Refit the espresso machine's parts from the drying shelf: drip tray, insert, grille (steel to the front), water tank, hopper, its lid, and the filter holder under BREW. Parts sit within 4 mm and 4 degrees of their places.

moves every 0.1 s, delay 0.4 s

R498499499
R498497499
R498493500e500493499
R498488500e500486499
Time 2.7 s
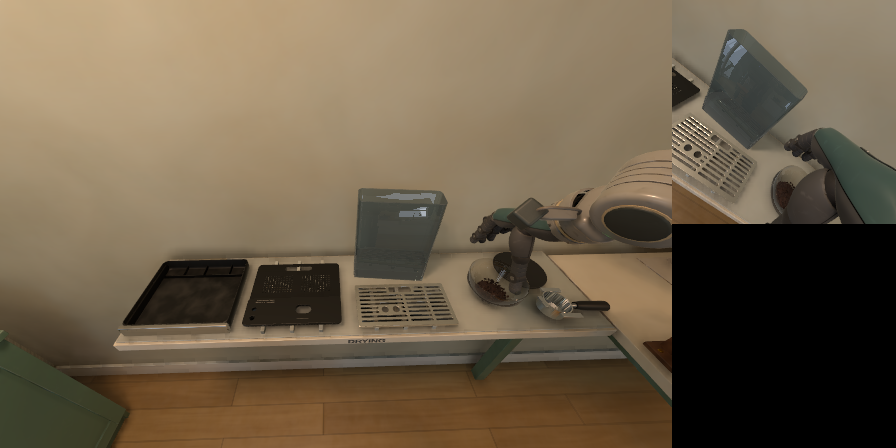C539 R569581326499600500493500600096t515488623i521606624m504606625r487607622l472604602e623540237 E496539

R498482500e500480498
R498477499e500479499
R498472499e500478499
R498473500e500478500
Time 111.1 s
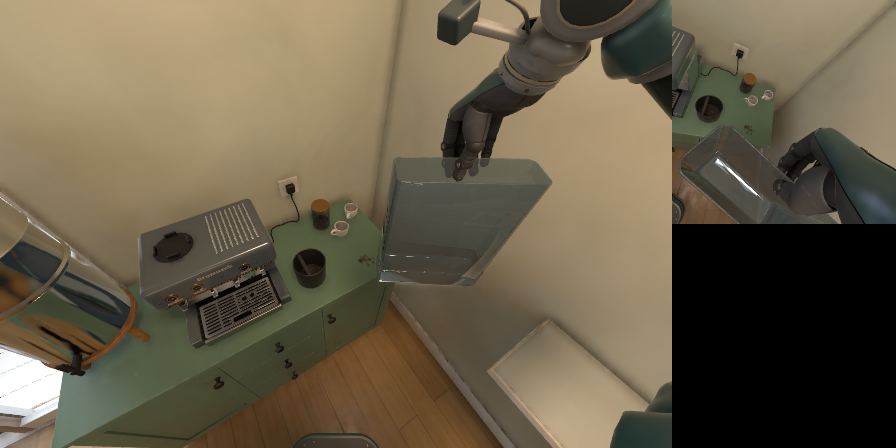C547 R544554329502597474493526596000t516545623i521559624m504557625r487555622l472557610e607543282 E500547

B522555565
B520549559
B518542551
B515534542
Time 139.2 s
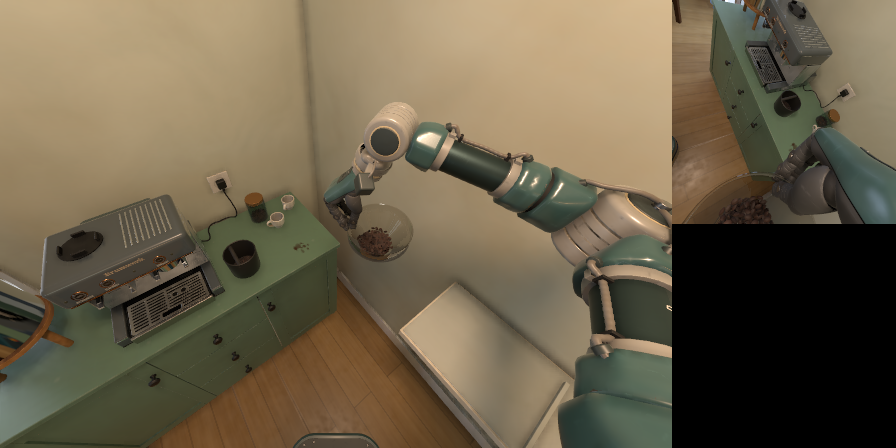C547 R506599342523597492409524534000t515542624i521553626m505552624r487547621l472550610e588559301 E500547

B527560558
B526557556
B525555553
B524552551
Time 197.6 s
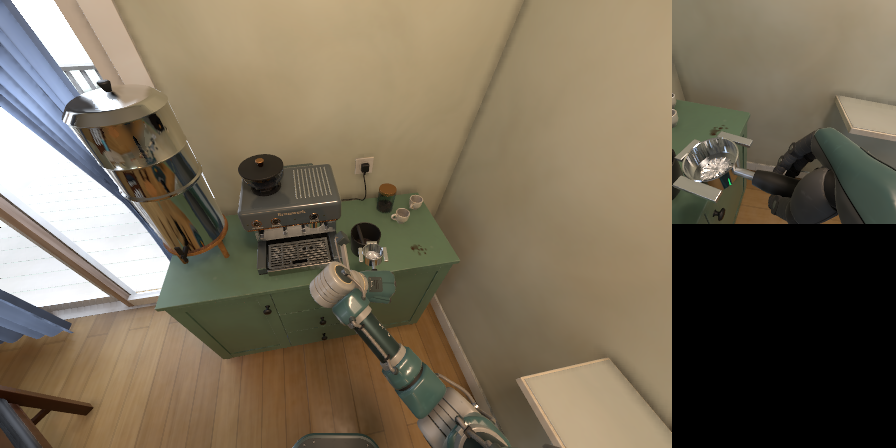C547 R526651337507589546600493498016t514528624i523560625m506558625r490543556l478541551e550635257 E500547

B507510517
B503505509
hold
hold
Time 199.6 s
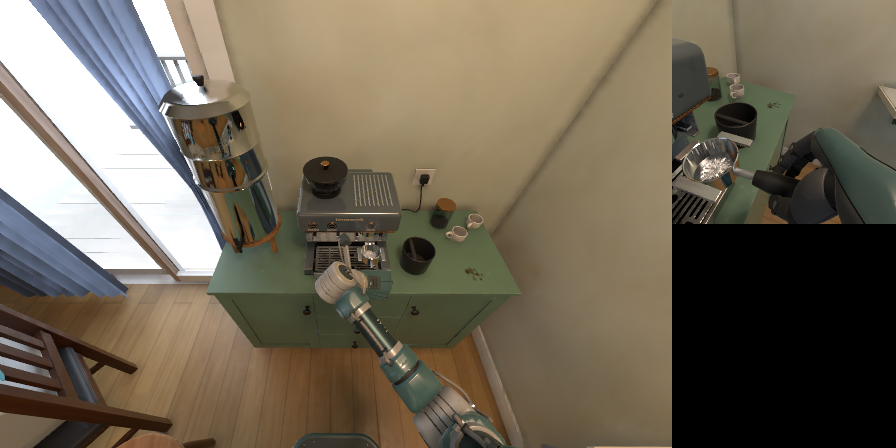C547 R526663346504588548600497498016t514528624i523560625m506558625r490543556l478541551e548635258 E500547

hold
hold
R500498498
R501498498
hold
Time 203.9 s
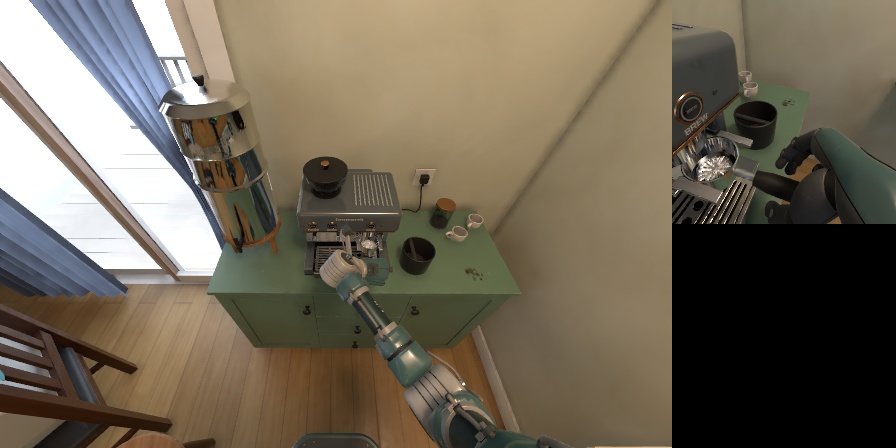C547 R527668359502586550600499498038t515520625i524573626m507573625r490541565l479539559e545632266 E500547

R497514507519499500500e506502490
R496516513522499500500e503502493
R497516513522499500500
R500511514516499500500
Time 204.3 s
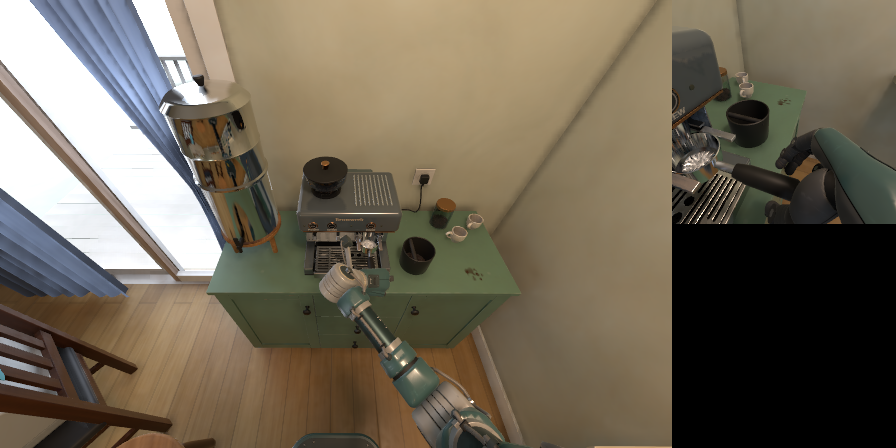C547 R527669352501583556600499499038t515520625i524573626m507573625r490541566l478539559e548634259 E500547

R504507516510499500500r500500501
R507502515
R508500513
R507498512
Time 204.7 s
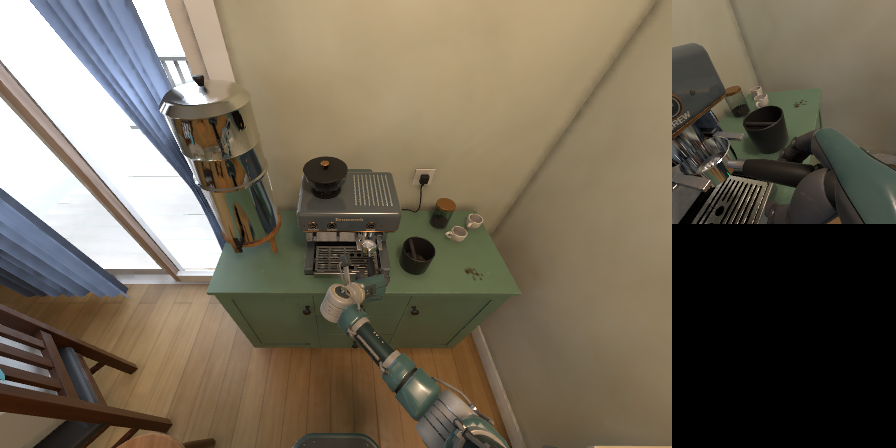C547 R525675358500563578600500500038t515520625i524573626m507573625r490540565l478539559e549635256 E500547

R505498510500500500500
R502498508
R501498507
R500498506
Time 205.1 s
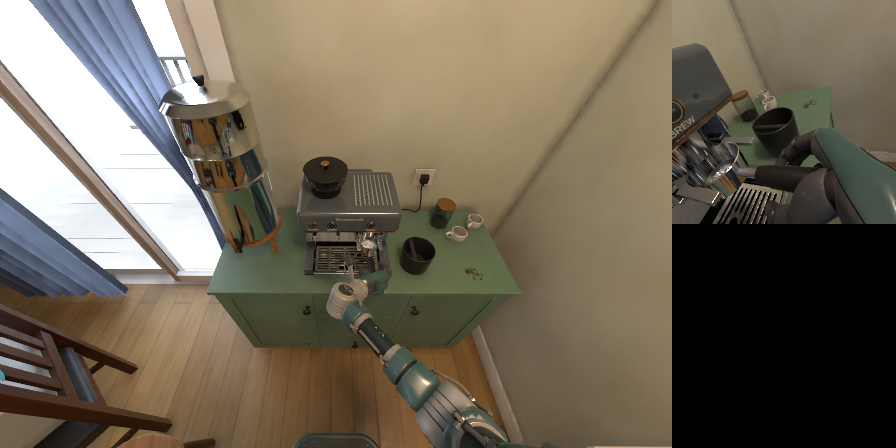C547 R528676365499558581600500501038t515520625i524573626m507573625r490540566l478539559e549634259 E500547

R500498507t500501500r500499499
R499498509
R499498510
R499498511
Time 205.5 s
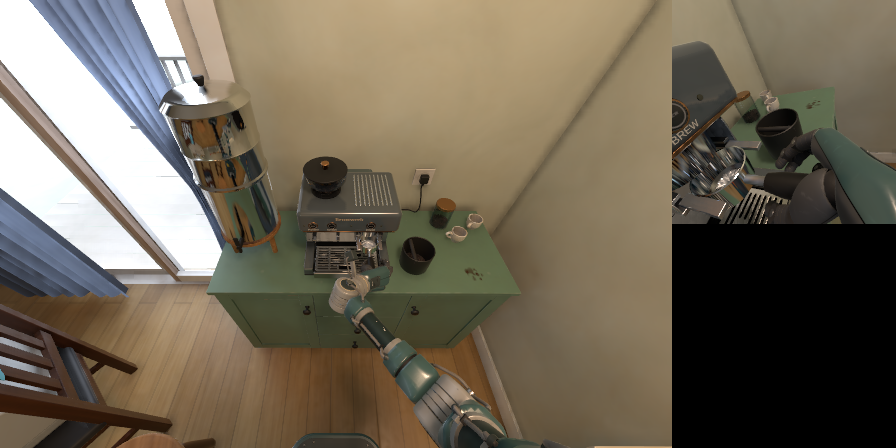C547 R530676368499558582600500501038t515520625i524573626m507573625r490540567l478539559e549633262 E500547

R499498511t501501500
R499498512
R499498513
R499499513r501500499
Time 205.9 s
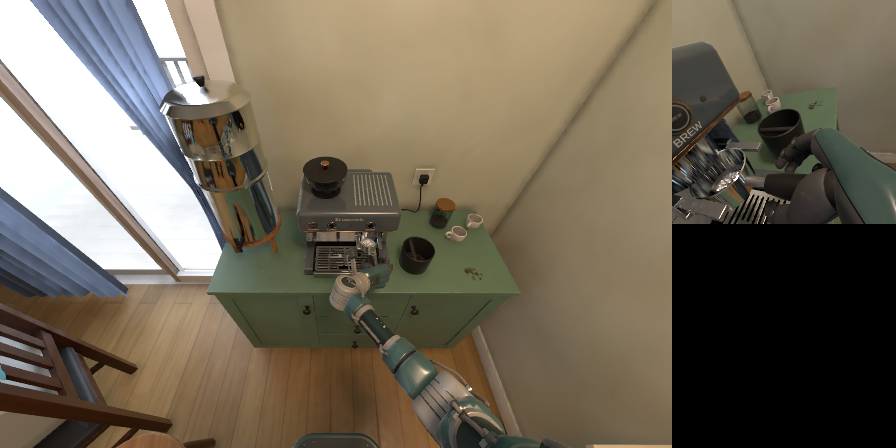C547 R530676371499558582600500501038t515521625i524573626m507573625r490540566l478539559e548633264 E500547

R498499512r501501499
R498499512
R499499513
R499499514t499501499
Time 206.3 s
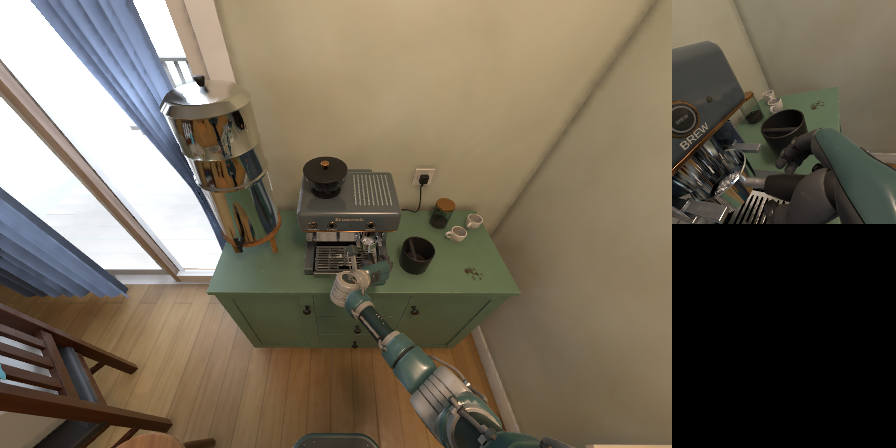C547 R530675373499557582600500501038t515520625i524573626m507573625r490540567l478539559e548632266 E500547

R499499515r500500498
R499500514
R499500514e498494513
R499500514r500500498e498494513
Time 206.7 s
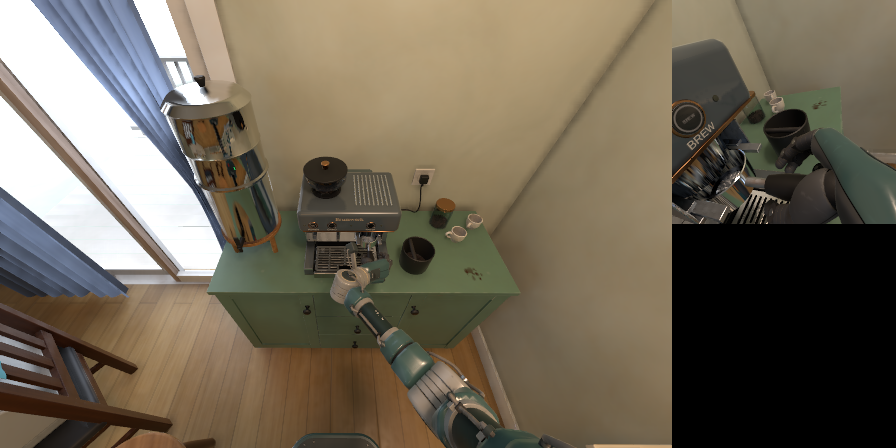C547 R530675376499558582600500501037t516521625i524573626m507573625r490540567l478539559e547632268 E500547

R499500514e496494511
R499500514t500500501
R499500514
R499500514
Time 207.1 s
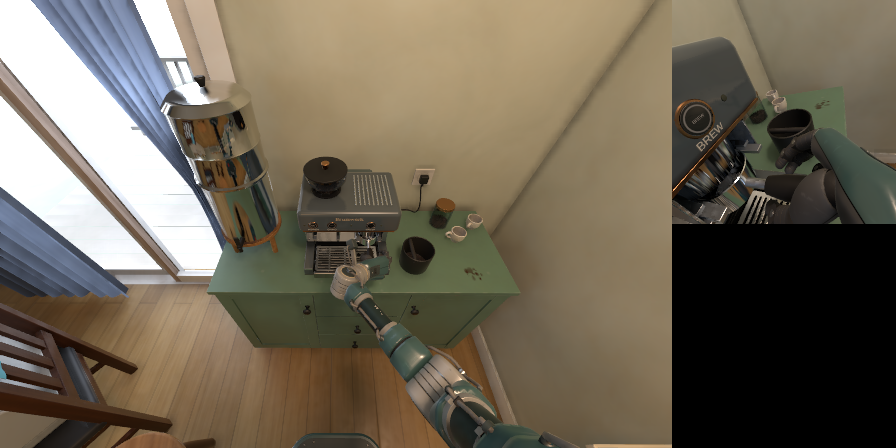C547 R530675379499557582600500501037t515521624i524573626m507573625r490540566l478539559e546630271 E500547

R499500512
R499500510t500502500
hold
Rt500503500
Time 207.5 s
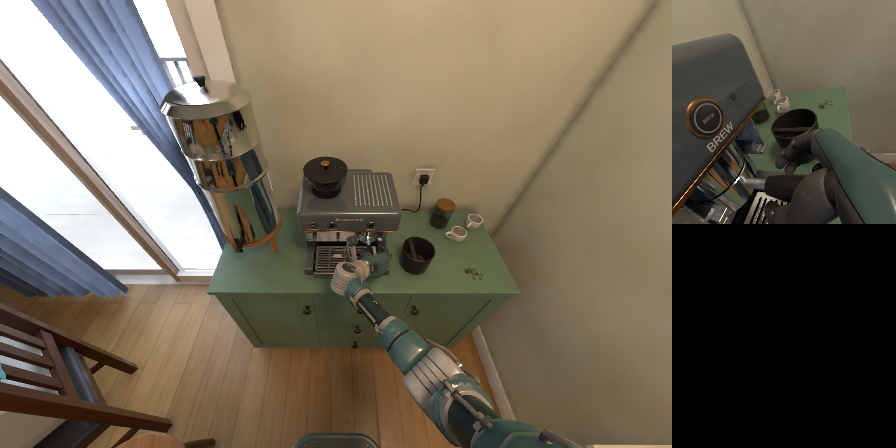C547 R530675381499558582600500501038t515520625i524573626m507573625r490541566l478539559e545629273 E500547

hold
Rr500499498
hold
hold
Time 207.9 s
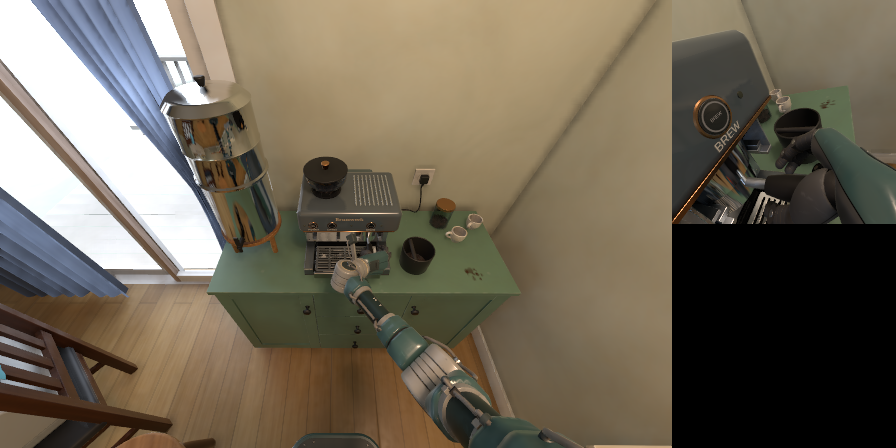C547 R530675382499558582600500501038t515520625i524573626m507573625r490541566l478539559e544628274 E500547

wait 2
Rr500500499
hold
Rt499503499
hold
R499500502r501500499
R498500497
R497501490
R496501482t499500501
R497500474500500500500
R498499471
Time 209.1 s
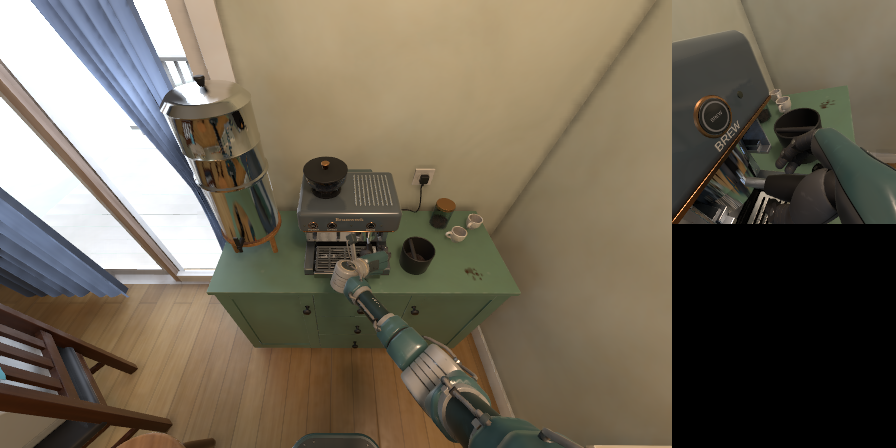C547 R530675382499558582600500501036t515522624i524573626m507573625r490540566l478539559e544628274 E500547

R497499469t500499500
R495500466r499500501e510508476
R493500462t501499500e511507474
R493500459
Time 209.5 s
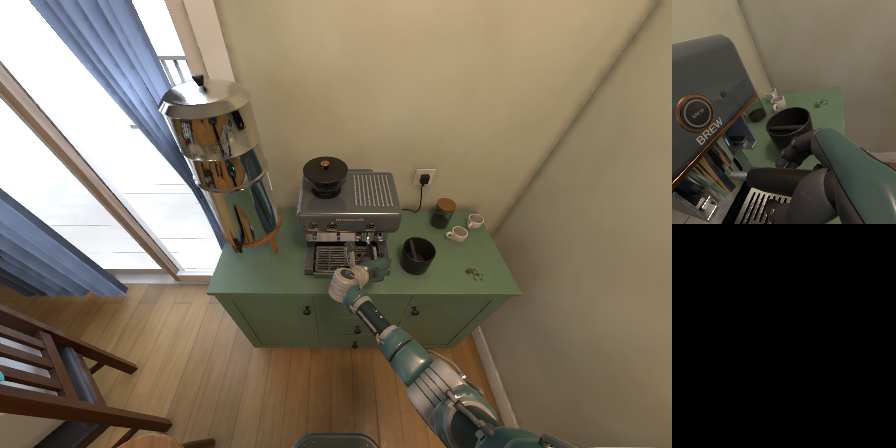C547 R529675374499558581600500501036t514522625i524573626m507573625r491540565l478539559e546631267 E500547

R492499458
R493499459
R493499465
R496500481
